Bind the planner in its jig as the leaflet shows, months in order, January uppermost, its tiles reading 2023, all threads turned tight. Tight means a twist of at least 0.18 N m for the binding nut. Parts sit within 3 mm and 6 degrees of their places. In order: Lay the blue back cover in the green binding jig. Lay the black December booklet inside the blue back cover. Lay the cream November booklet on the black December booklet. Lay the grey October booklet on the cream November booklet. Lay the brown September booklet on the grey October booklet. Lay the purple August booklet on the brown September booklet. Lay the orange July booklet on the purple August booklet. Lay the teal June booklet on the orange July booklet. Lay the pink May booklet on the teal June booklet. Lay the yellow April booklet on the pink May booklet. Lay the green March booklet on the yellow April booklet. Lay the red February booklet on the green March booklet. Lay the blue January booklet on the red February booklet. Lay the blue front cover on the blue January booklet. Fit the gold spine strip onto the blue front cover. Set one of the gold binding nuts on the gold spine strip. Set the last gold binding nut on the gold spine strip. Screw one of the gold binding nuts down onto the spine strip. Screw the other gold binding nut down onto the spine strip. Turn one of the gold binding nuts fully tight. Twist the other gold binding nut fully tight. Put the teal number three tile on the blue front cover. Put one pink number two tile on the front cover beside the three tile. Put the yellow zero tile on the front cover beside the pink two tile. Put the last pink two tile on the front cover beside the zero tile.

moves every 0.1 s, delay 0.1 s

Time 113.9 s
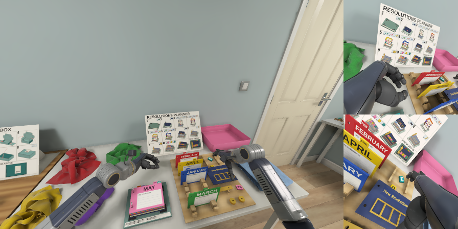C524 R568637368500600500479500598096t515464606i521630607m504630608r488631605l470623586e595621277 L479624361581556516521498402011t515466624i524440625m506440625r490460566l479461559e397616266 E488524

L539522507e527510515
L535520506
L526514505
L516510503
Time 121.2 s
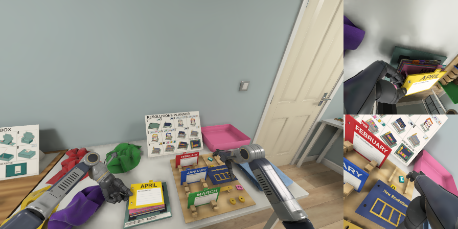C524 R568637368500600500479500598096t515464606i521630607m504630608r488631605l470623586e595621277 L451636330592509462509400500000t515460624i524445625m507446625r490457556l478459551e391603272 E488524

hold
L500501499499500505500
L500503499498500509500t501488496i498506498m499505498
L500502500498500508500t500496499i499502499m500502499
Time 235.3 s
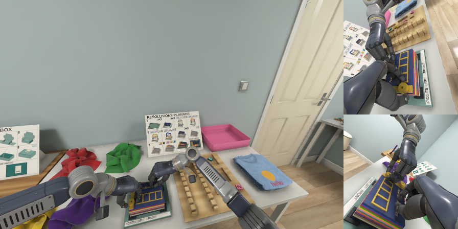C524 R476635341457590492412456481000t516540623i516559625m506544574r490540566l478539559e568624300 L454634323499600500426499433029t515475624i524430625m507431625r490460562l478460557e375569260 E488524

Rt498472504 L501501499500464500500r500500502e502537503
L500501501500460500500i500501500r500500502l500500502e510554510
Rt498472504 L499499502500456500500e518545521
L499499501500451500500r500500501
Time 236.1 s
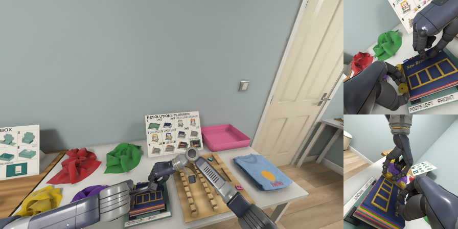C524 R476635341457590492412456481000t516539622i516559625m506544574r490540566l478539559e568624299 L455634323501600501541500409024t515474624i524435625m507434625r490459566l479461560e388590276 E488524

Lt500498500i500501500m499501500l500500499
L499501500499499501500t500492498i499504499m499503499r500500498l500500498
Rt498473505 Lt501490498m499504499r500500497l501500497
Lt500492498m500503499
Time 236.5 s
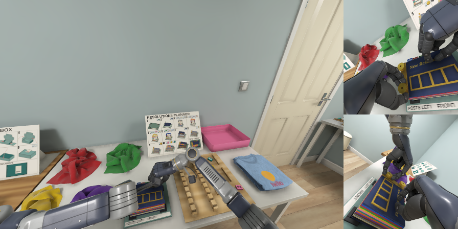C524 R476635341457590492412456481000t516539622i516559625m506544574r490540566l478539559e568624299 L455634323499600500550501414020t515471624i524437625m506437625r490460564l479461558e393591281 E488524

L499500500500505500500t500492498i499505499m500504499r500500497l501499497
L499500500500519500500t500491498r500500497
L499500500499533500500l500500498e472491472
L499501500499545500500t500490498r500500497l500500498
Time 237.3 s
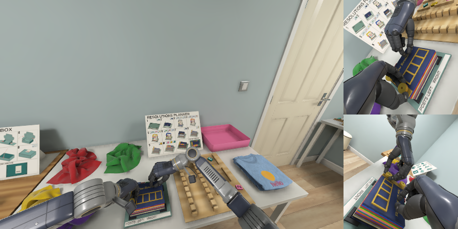C524 R476635341457590492412456481000t515540623i516559625m506544574r490540566l478539559e568624300 L455634323499600499462499407018t516471624i523438625m506437624r490459558l479460553e377583262 E488524

Rt497470503 L499500500500537499500r499499498e496473495
Rt497469503 L499500501500535499500l500499499
L499500501500537500500
Rt497470504 L499500501500540500500
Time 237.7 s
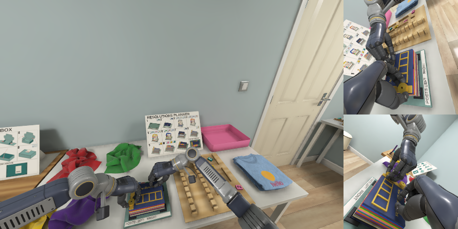C524 R476635341457590492412456481000t515539622i516559625m506544574r490540566l478539559e568624300 L455634323499600500418499442018t516470624i523437625m506437625r490458556l478459551e374573259 E488524

L500500501500542499500i499507498r500498499e512521519
Rt498471504 L500500501499547499500
Rt498472504 L500500501499553500500e525507538
L500500500500555500500
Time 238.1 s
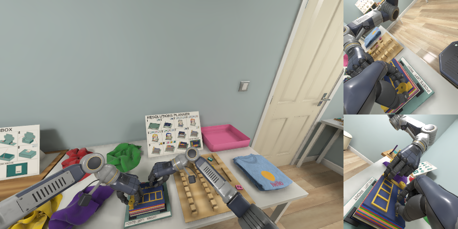C524 R476635341457590492412456481000t515539622i516559625m506544574r490540566l478539559e568624300 L455634323500600500400500506018t516470624i523437625m506437625r490457556l478458551e380582267 E488524

Rt498473505 L500500500500554500500t498490497i499508498e534495541
Rt498474505 L500500500499548500500
L500500500499538500500t498492498i499506499m500504499
L500500501499510501500t500497499i500502499m500502499e509498508
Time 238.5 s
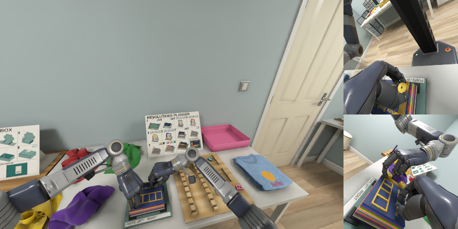C524 R476635341457590492412456481000t516539623i516559625m506544574r490540566l478539559e568624299 L455634323500600500432500573018t515471624i524437625m506437625r490457556l478458551e393581283 E488524

L500500501500480501500t501500500i500499500m500499500
L500500500500460500500t501502500i500498500m500498500e472505472
Rt498472504 L499500500500450500500t501503500i499497500m500497500e467503464
L499500500500446500500t501503500i499496500m500496500
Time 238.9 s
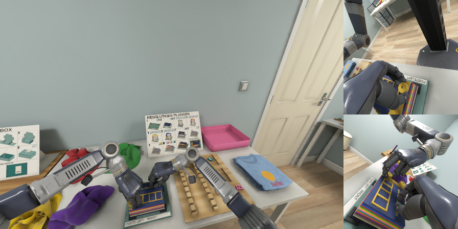C524 R476635341457590492412456481000t516540623i516559625m506544574r490540566l478539559e568624299 L455634323499600500411499545023t516472624i524435626m506435625r490457556l478458551e389582280 E488524

L500500500500446500500e471495460
L501500499500451499500
L501500499501456499500t499501500i500499500r500502504l500501502e484475475
L500500500501460500500m500499500l501502505
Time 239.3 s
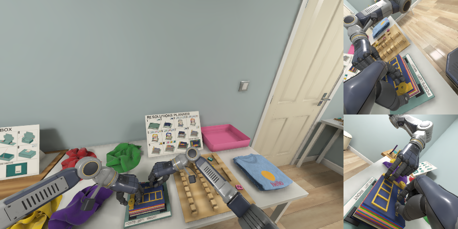C524 R476635341457590492412456481000t515539622i516559625m506544574r490540566l478539559e568624299 L455634323499600500405499470028t516475624i523431626m506432625r490457556l478458551e378580264 E488524

L500500500500464500500r500502507l500501504e496465493
L501501499500467499500r500500504l500501502e500479498
L501501499500468499500r500500504l500500502e498504498
L500500499500465500500r500500502e501535501
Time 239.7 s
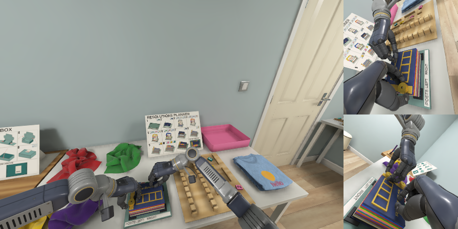C524 R476635341457590492412456481000t515539622i516559625m506544574r490540566l478539559e568624299 L455634323499600500434499425029t515475624i523431626m506431625r490459562l478460555e375567260 E488524

Rt499474505 L499500501500460500500r500500502e507551508
L500500502500456500500r500500502l500500502e516547520
L500500502500452501500
L500500501500450501500t500496500i501506499m500504500r500501502l501501502
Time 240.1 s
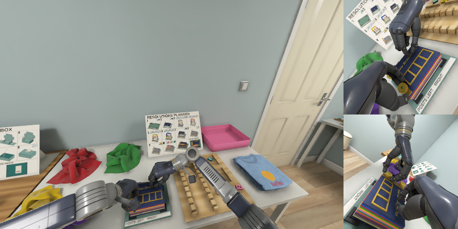C524 R476635341457590492412456481000t516540623i516559625m506544574r490540566l478539559e568624300 L455634323501600499490499401029t515475624i523431626m506431625r490459565l478460558e378584263 E488524

L500500500500455501500e534511541
Rt498473504 L499500500500464501500i500505500m500504500
Rt498472504 L499500500500480501500t500501500i500500501
L499501500499493501500t500496499i499500500r500500499
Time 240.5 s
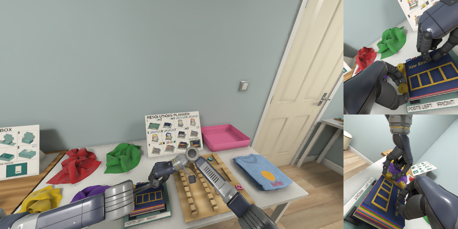C524 R476635341457590492412456481000t516540623i516559625m506544574r490540566l478539559e568624299 L455634323501600501548500412023t515473624i524436625m506435625r490460566l479461559e391591279 E488524

Rt498471504 Lt501491498i499503499m500502499r500500497l500499498
Lt501487497i499505498m500504498l501500497
L500501500500504501500r500500497
Rt498471504 L499500500500517501500t501488497i500506498m500505498r500500497l501500498
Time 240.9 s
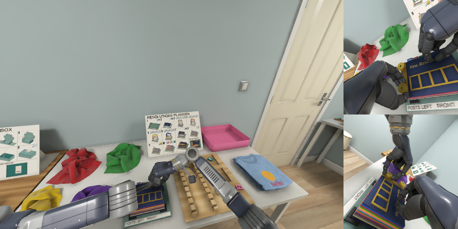C524 R476635341457590492412456481000t516540623i516559625m506544574r490540566l478539559e568624299 L455634323500600500550500413020t515471624i523437625m506436624r490460564l479461557e393591280 E488524

L499500500500532500500m500504499r500500497l500500498e472489473
L499501500499544500500r500500497l500500498
L499500500499551500500i499504499r500500497l500500498e466484456
L499500500500549499500t499489497l500499498e474475463
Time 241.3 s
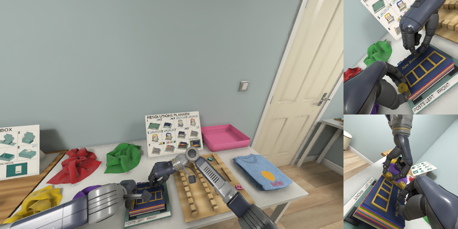C524 R476635341457590492412456481000t515539623i516559625m506544574r490540566l478539559e568624300 L455634323499600499499499400019t516471624i524438625m506437624r490460560l479461555e383588271 E488524

Rt498472504 L499501500500545499500r500499497l500499498e482472474
L499501500500541499500e489467485
L499500501500537499500e495472494
L499500501500535499500i499505499r500499499l500499499
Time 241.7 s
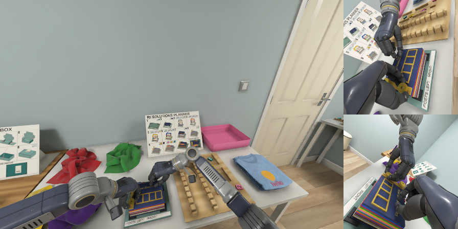C524 R476634341457590492412456482000t515539623i516559625m506544574r490540566l478539559e568624300 L455634323499600499438499422019t516470624i524437625m506437624r490459558l479460552e375575259 E488524

L499500501500535499500e502511503
L500500501500538499500
L500501501500542499500t498490497i499506498r499499499l500499499
L500501501500547499500e517518527
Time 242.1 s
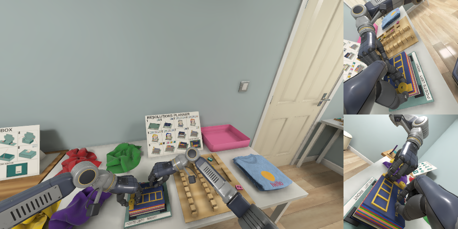C524 R476635341457590492412456481000t515539623i516559625m506544574r490540566l478539559e568624300 L455634323499600500406499467018t516470624i524436625m506437624r490458557l478459551e376577261 E488524

L500500501500552500500
L501500501500554500500e529501541
L501501500499555500500
L501500500499550500500e534494537
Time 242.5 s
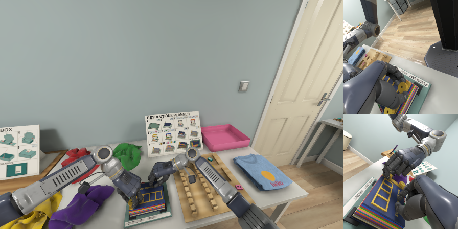C524 R476635341457590492412456481000t516539623i516559625m506544574r490540566l478539559e568624299 L455634323500600501409499542018t516470624i524436625m506436625r490458556l478458551e385582275 E488524

L501500500499542500500t499492498r500499500
L500500500500516500500t500496499i500502499m500502499
L500500500500485500500t501500500i500499500m500499500r500501500e490502491
L500500500500463500500t500501500i500498500m500498500r500501500
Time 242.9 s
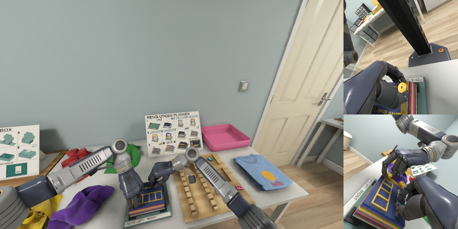C524 R476635341457590491412456481000t516539622i516559625m506544574r490540566l478539559e568624299 L454634323500600500432500574019t515470624i524436625m506436625r490457556l478458551e395581286 E488524

L500500500500451500500t500503500i500497500m500497500e468505465
L500500500500447500500e467500460
L500500499500446500500i500498500m500498500
L500500500500450499500t500501500r500500502l500501501e476490464
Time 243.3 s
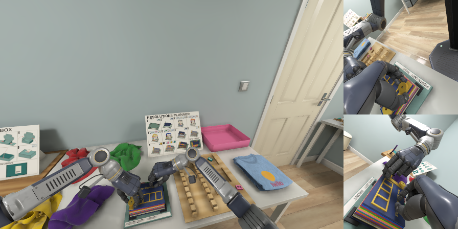C524 R476635341457590492412456481000t516539622i516559625m506544574r490540566l478539559e568624299 L455634323499600500400499509025t515473624i524433625m506433625r490458556l478458551e383582272 E488524

L500500500501456499500t500501500i500498500m500498500r500500504l500502504e483476474
Rt498472504 L500500500501459500500t500502500r500501503l500501503
L500500500500463500500t500502501m500499501r500501506l501501505e495466491
L500500499500467500500e500473498
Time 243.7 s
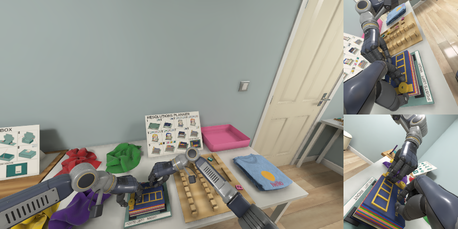C524 R476635341457590492412456481000t515539622i516559625m506544574r490540566l478539559e568624299 L455634323499600500416499445028t515474624i524431625m506431625r490459560l478460554e375573260 E488524

L501501499500468500500r500501504e500497500
Rt498472504e498502497 L501501499500465499500r500500502l500500502e500526501
Rt498473504 L500500500500461499500r500500502e506551506
L499500502500458500500m500499500r500500502l500500502e514552516
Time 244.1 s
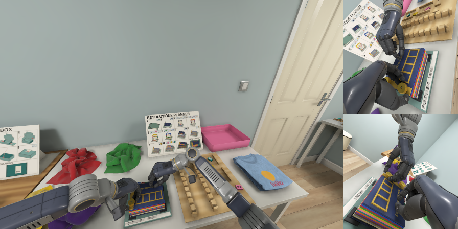C524 R476635341457590492412456481000t515539622i516559625m506544574r490540566l478539559e568624300 L455634323500600499454499411030t515476625i524431625m506431625r490460564l478460557e375572260 E488524

L499500502500453501500
L500500501500450501500t500495500i500502501m500504500l501501501
L500500501501453501500t500494500i500503501m500505500e533512542
Rt498474505 L500501500500461501500t500494500i500504501m500505500
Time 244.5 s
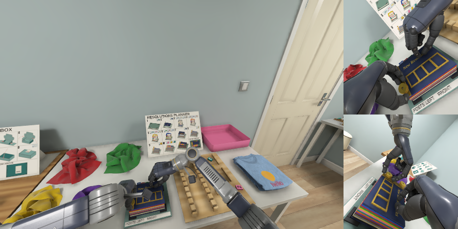C524 R476635341457590492412456481000t516539622i516559625m506544574r490540566l478539559e568624299 L455634323501600500523500403027t515474625i524432625m506432626r490460566l479461559e384588271 E488524

L500500500499476501500t500498499i499501499m500501499
Lt501494498i499502499m500501499r500500499
L499501500t501489497i499504498m500503498r500500497l500499498
Lt502486496i499505499m500505498l501500497
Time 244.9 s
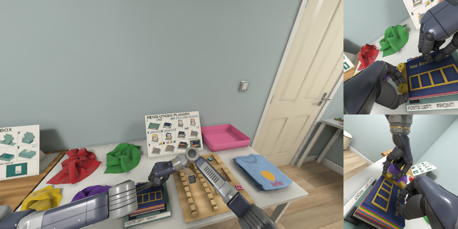C524 R476635341457590492412456481000t516540623i516559625m506544574r490540566l478539559e568624299 L455634323500600500550500413022t515472624i523435625m506435625r490460566l479461559e392591280 E488524

Rt498472504 L499500500500501501500m500505498r500500497
L499500501500514500500r500500497l501500498
Rt498471504 L499501501500529500500t500488497i500504499r500500497l500500498e474489476
L498500500500542500500r500500497l500500498
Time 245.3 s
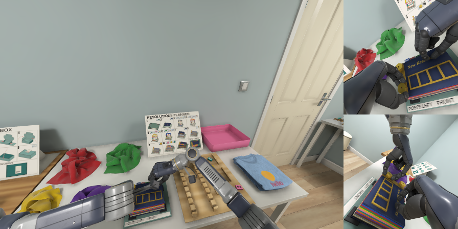C524 R476635341457590492412456481000t515540623i516559625m506544574r490540566l478539559e568624299 L455634323500600500536500407019t516470624i523437625m506436624r490460562l479461556e390591279 E488524

Rt498470504 L498500500499550500500m500504499r500500497l500500498e465485456
L499501501500550500500l500499498e472476462
Rt498469503 L499501501500546499500t498489497r500499497l500499498
L499500500500542499500e489468483
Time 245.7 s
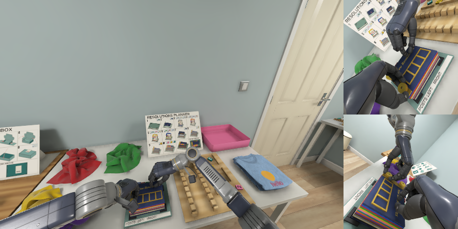C524 R476635342457590492412456481000t515539623i516559625m506544574r490540566l478539559e568624300 L455634323499600499467499406019t516470624i524437625m506436624r490460559l479460553e378582264 E488524

L499500501500538499500e495466494
Rt498470504 L499500502500535499500r500499499l500499499
Rt498472504 L499500502500535499500
L500500501500538499500e504521507
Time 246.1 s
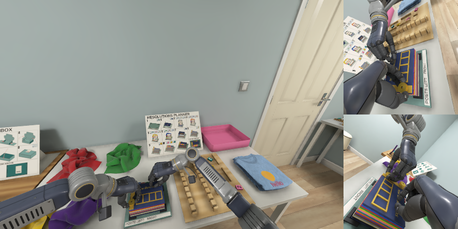C524 R476635341457590492412456481000t515538622i516559625m506544574r490540566l478539559e568624300 L454634323499600499421499438019t516470624i524436625m506436624r490459557l478459552e375572259 E488524

Rt498473505 L500500501500541499500i499505499r499499499l500499499
Rt499474505 L501500501500545499500e515519524
L501500501500551500500
L501500500500555500500e529502542
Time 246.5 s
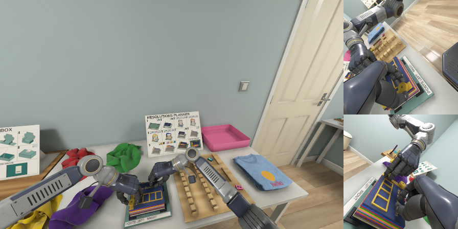C524 R476635341457590492412456481000t515539622i516559625m506544574r490540566l478539559e568624300 L454634323499600500400499498019t516469624i524436625m506436625r490458556l478458551e379581266 E488524

L501500500499555500500
L501500500499551500500e535495539
L501500500499544499500
Lt499495498i500503499m500502499
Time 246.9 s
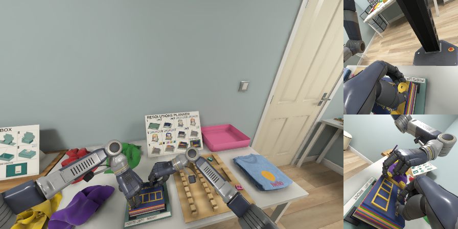C524 R476635341457590492412456481000t516540622i516559625m506544574r490540566l478539559e568624299 L454634323500600500428499569019t516469624i524436625m506436625r490458556l478458551e392581282 E488524

Rt498473504 L501500500500491500500t501500500i500501500m500501500e495500496
L500500499500467500500t500501500i500498500m500498500
L499500499500453500500t500502500i500497500m500497500e469506467
Rt498473505 L500500500500447500500t500503500i500496500m500496500e467503460
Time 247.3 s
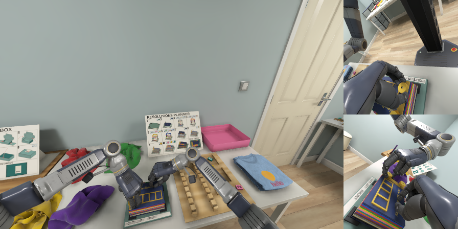C524 R476635341457590492412456481000t516540622i516559625m506544574r490540566l478539559e568624299 L455634323499600500415499552022t515472624i524435625m506435625r490458556l478458551e391581281 E488524

L500500500500446500500e470496460
Rt498474505 L500500500500449499500t500503500r500501502l500501501
L500500500501454499500r500502506l501502505e482480472
Rt498473504 L500500500501458500500m500499500l500502504e487467480
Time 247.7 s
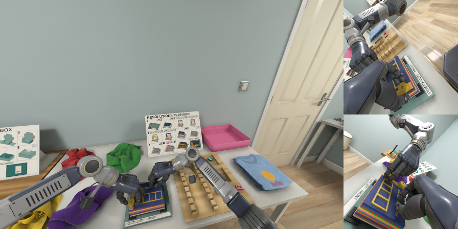C524 R476635341457590492412456481000t515540623i516559625m506544574r490540566l478539559e568624299 L455634323499600500403499476028t515474624i524431625m506432625r490459557l478459551e378580265 E488524

L500500500500463500500l501502504
Rt498472504 L500500499500466499500r500500502l501501504
L500501499500468500500r500500502l501500504e501489500
Re498505498 L501501499500467500500r500500502e500519501
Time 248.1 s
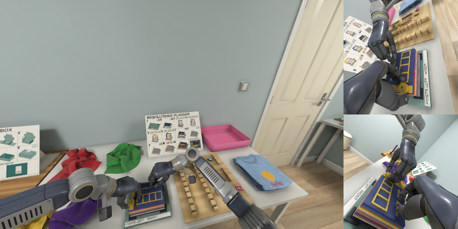C524 R476635341457590492412456481000t516540623i516559625m506544574r490540566l478539559e568624299 L454635323499600500430499428029t515475624i524431625m506431625r490460562l479461557e375567260 E488524

L501500500500462500500r500500502l500500502e502545505
Rt498471504 L499499502500458500500r500500502e512558513
L499500502501453500500r500500502
L499501501500449500500t500499500i500501500
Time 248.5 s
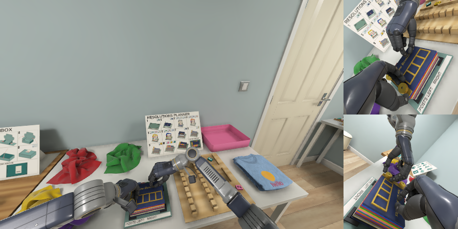C524 R476635341457590492412456481000t515539623i516559625m506544574r490540566l478539559e568624300 L455634323500600499482499402029t515475624i524431625m506431625r490460565l478461560e377582262 E488524

L500500501500453501500t500496500i500505500m500504500
L500500500500459501500
L500501499500473501500t500496500i500505500
L499501499499489501500t500501500m500504500
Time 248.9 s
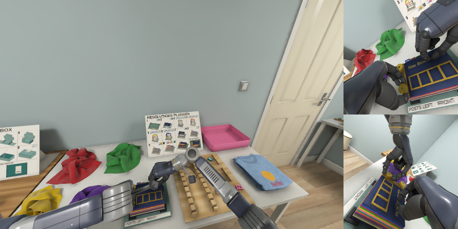C524 R476635341457590492412456481000t516539623i516559625m506544574r490540566l478539559e568624299 L455634323501600501546501411023t515473624i524436625m506434625r490460566l478461560e390592277 E488524

Lt500497499m501500500
L499501500t501492498i499503499m500502499r500499498l501500498
Lt501494499i499501500m500500499r500500497l501500497
L499501500499511501500t500494499i499502499m500501500
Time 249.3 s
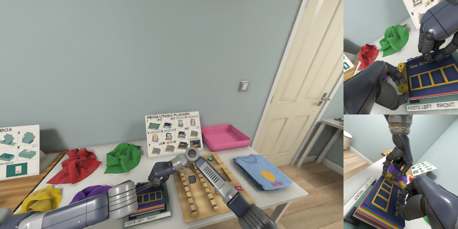C524 R476635341457590492412456481000t515539623i516559625m506544574r490540566l478539559e568624299 L455634323500600500550500413021t515472624i524437625m506436624r490460565l479461559e393593280 E488524

L499501500500526501500t500494499i499503499m500502500r500500497l501500497e478490480
L499500500500540500500t500493499i500504499r500500497
L499500500499549500500t500491498i500504499m500503499l501500498e464486457
L499500500500550499500t500490498i500505499r500500497l500500498e471479460
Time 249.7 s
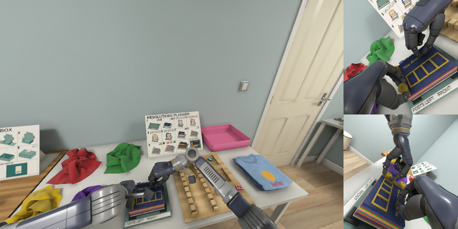C524 R476635341457590492412456481000t515539622i516559625m506544574r490540566l478539559e568624299 L455634323499600499507500400020t516471624i524437625m506436625r490460561l479461556e385590272 E488524

Rt498471504 L499501500500547499500t499489497m500504498l500500498e478473469
L500501500500543499500i499506498r500499497l500500498e486469481
L500500500500539499500l500499498e493470491
L499500501500536499500t499489497i499507498m500506498r500499498e498482498
